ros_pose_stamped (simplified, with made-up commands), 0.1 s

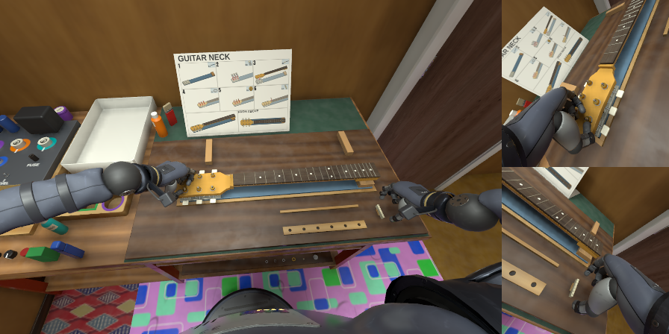R 333 -456 906, 0 0 -100, 100 -9 0, 36, tips 15 11 125, 15 82 126, 6 43 74, -10 40 66, -22 39 60. L 483 137 915, 2 -2 -100, -76 65 -3, 9, tips 18 -30 106, 18 -64 108, 6 -43 74, -10 -40 66, -21 -39 60. Base. Head -9 54. Camera 122 -11 1491, 58 -9 -81, -16 -99 0
right_pose: {position: {x: 0.3332, y: -0.4565, z: 0.9061}, orientation: {x: 0.738, y: 0.675, z: 0.000, w: 0.001}}
right_gripper: {position: 0.0362}
right_thumb: {thumb_x: 0.0154, thumb_y: 0.0115, thumb_z: 0.1248}
right_index: {index_x: 0.0154, index_y: 0.0822, index_z: 0.1256}
right_middle: {middle_x: 0.0058, middle_y: 0.0433, middle_z: 0.0742}
right_ring: {ring_x: -0.0099, ring_y: 0.0402, ring_z: 0.0663}
right_little: {little_x: -0.0217, little_y: 0.0395, little_z: 0.0597}
left_pose: {position: {x: 0.4833, y: 0.1372, z: 0.9151}, orientation: {x: -0.421, y: 0.907, z: -0.012, w: 0.005}}
left_gripper: {position: 0.0092}
left_thumb: {thumb_x: 0.0175, thumb_y: -0.0295, thumb_z: 0.1063}
left_index: {index_x: 0.0180, index_y: -0.0641, index_z: 0.1080}
left_middle: {middle_x: 0.0059, middle_y: -0.0433, middle_z: 0.0740}
left_ring: {ring_x: -0.0098, ring_y: -0.0398, ring_z: 0.0658}
left_little: {little_x: -0.0210, little_y: -0.0392, little_z: 0.0597}
base: {forward: 0.0000, left: 0.0000, turn_left: 0.000}
head: {pan: -0.157, tilt: 0.943}

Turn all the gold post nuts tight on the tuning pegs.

right_pose: {position: {x: 0.3336, y: -0.4569, z: 0.9057}, orientation: {x: 0.737, y: 0.675, z: 0.000, w: 0.000}}
right_gripper: {position: 0.0364}
right_thumb: {thumb_x: 0.0154, thumb_y: 0.0113, thumb_z: 0.1248}
right_index: {index_x: 0.0152, index_y: 0.0822, index_z: 0.1258}
right_middle: {middle_x: 0.0063, middle_y: 0.0432, middle_z: 0.0743}
right_ring: {ring_x: -0.0100, ring_y: 0.0402, ring_z: 0.0668}
right_little: {little_x: -0.0212, little_y: 0.0397, little_z: 0.0598}
left_pose: {position: {x: 0.4841, y: 0.1371, z: 0.9058}, orientation: {x: -0.431, y: 0.902, z: -0.011, w: 0.005}}
left_gripper: {position: 0.0024}
left_thumb: {thumb_x: 0.0175, thumb_y: -0.0345, thumb_z: 0.1063}
left_index: {index_x: 0.0180, index_y: -0.0591, index_z: 0.1080}
left_middle: {middle_x: 0.0058, middle_y: -0.0437, middle_z: 0.0736}
left_ring: {ring_x: -0.0099, ring_y: -0.0397, ring_z: 0.0657}
left_little: {little_x: -0.0207, little_y: -0.0392, little_z: 0.0598}
